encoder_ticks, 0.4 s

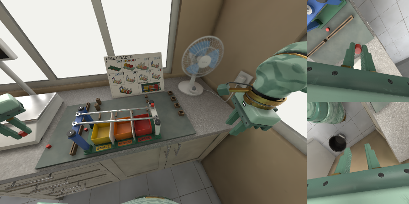R joints 97 65 -77 134 -123 124 125, 329 -254 234, 1 0 -100, 99 -14 1, 31. L joints 108 100 -88 130 145 -130 132, 277 437 232, 1 1 -100, -81 58 0, 15. Torso joints 403. Base. Camera 126 4 534, 72 3 -69, 4 -100 0
3148,2782,1169,3572,653,3462,3472,31,3281,3187,1048,3526,3700,566,3553,15,403,0,0,2048

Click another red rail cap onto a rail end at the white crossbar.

3147,2783,1168,3572,653,3461,3472,31,3233,2949,1044,3576,3642,687,3558,0,404,0,0,2048
